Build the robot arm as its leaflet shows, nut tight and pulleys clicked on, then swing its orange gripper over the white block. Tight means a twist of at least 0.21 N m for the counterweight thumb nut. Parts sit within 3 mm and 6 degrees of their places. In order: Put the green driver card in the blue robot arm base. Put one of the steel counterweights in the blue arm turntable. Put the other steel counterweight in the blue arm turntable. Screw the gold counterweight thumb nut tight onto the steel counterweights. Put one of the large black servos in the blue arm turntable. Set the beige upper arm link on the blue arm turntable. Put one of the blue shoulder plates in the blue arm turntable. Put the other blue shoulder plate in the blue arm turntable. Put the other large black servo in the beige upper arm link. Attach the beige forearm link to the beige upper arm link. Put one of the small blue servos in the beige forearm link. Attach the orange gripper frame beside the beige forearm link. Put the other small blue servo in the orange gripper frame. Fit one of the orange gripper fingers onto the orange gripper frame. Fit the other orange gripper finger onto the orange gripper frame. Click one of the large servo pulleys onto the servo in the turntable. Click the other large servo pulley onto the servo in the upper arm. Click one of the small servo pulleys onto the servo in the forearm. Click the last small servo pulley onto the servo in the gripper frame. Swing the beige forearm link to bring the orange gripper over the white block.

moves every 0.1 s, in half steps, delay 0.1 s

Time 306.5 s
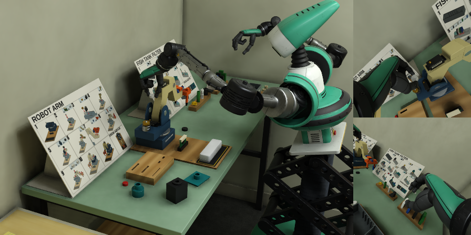C524 R582667837458586470410457504030t515524625i523569625m506570625r490540566l478539560e692667815 L478671687500600503590502457009t515471624i516437625m506456564r490458558l479459552e552640610

L492592497500490500500
L498570498500494500500
L500542498
L500522500
hold
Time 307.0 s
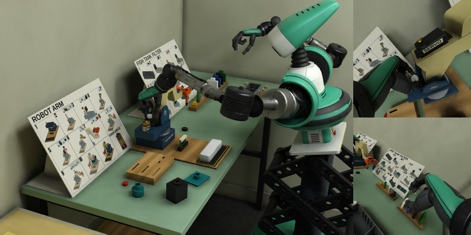C524 R582667837458586470410457504030t515524625i523569625m506570625r490540566l478539560e692667815 L476690686499600503593502464009t515471624i516437625m506456564r490458558l479459552e551645608

hold
hold
L500500498502500500500
L500502498506500497500
L500504498511500495500
L500504498508500497500
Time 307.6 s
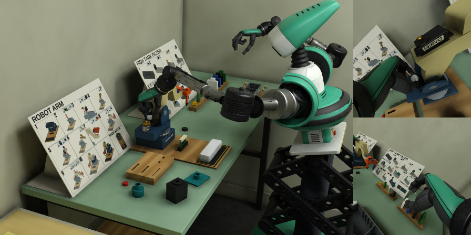C524 R582667837458586470410457504030t515524625i523569625m506570625r490540566l478539560e692667815 L476691686500600505593502464009t515471624i516437625m506456564r490458558l479459552e551646607

L500506500
L502506500
L502508500
L500508500
L500508500
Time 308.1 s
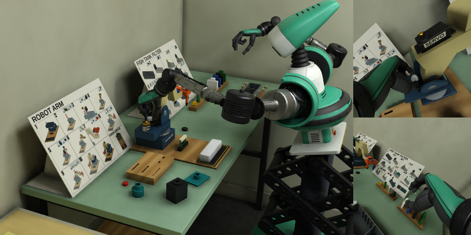C524 R582667837458586470410457504030t515524625i523569625m506570625r490540566l478539560e692667815 L477692686501600508593502464009t515471624i516437625m506456564r490458558l479459552e552647606

hold
hold
hold
L500502498
L500506498
L500508500
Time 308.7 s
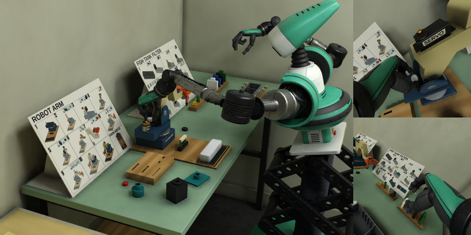C524 R582667837458586470410457504030t515524625i523569625m506570625r490540566l478539560e692667815 L477693686501600508593502464009t515471624i516437625m506456564r490458558l479459552e552647606

L500510500
hold
hold
L498500500
hold
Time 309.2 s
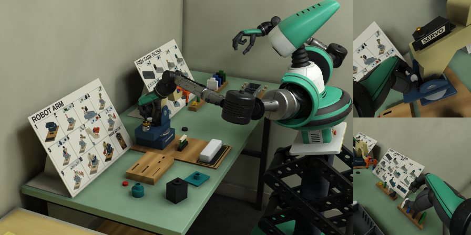C524 R582667837458585470410457504030t515524625i523569625m506570625r490540566l478539560e692667815 L477694686501600508593502464009t515470624i516437625m506456564r490458558l479459552e552648606

hold
hold
hold
L500500500
hold
hold
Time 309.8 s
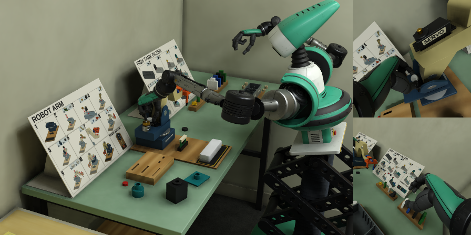C524 R582667837458586470410457504030t515524625i523569625m506570625r490540566l478539560e692667815 L476693686501600508593502464009t516470624i516437625m506456564r490458558l479459552e552648607

hold
L500500500
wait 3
Lt500495499i500505499
Lt500499500i500501500
Lt500501500i500499500
Lt500501500i500499500
Lt500502500i500498500
Lt500502500i500497500
Lt500503500i500497500
Lt500502500i500497500m500500502r500500502l500501502
Lr500502503l500500503
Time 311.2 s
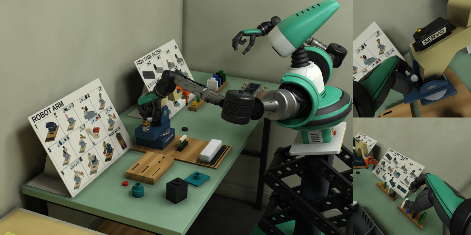C524 R582667837458586470410457504030t515524625i523569625m506570625r490540566l478539560e692667815 L476694686501600508593502464015t515474624i515433626m506456564r490458558l479459552e552648607

Lm500501507r500503504l500500503
L500496500i500499500r500502504l500500503
L500482500t500501500m500500504r500500502
L502464498m500500502r500500502
L502438500m500500502r500500502l500500501
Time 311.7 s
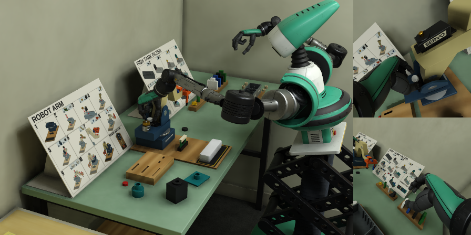C524 R582667837458586470410457504030t515524625i523569625m506570625r490540566l478539560e692667815 L476691686501600508593502464017t515475624i515431626m506457571r490460563l478459557e552647607

L502428500m500500502
L500440500m500500502l500501501
L500466500m500499502r500499501l501502502
hold
hold
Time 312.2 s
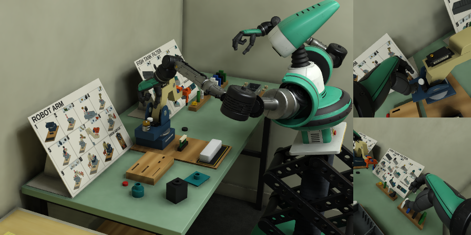C524 R582667837458586470410457504030t515524625i523569625m506570625r490540566l478539560e692667815 L477679686501600508593502464017t515476624i515430626m506457574r490460565l479461559e552644607

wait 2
Lt500505501i500494501m500500505
Lt500516503i500482502m499494525
Lt500528501i504474501m498470545
Lt500529498i506473498m500447544
Lt500521496i504483496m503449526
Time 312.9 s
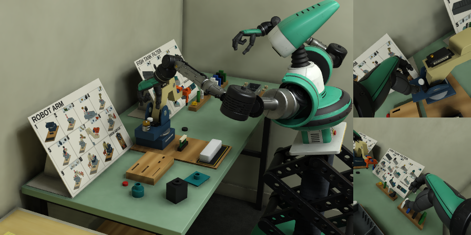C524 R582667837458586470410457504030t515524625i523569625m506570625r490540566l478539560e692667815 L477679686501600508593502464044t515491627i518412628m505451600r490460566l479461559e552644608

Li503490497m500464506
Li503496499m501483499
hold
hold
hold
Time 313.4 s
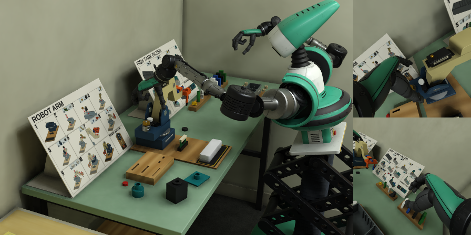C524 R582667837458586470410457504030t515524625i523569625m506570625r490540566l478539560e692667815 L477679686501600508593502464096t515512623i523395625m507394625r490460566l479461559e552644608

hold
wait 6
L504454503500502500500t500489502i500505501m500506500e501482506
L509408507500504500500t500483502i500511501m500511500e502464514
L520380519500506502500t500484501i500512500m500512500
L534392531500506502500t500489500i500511500m500512500
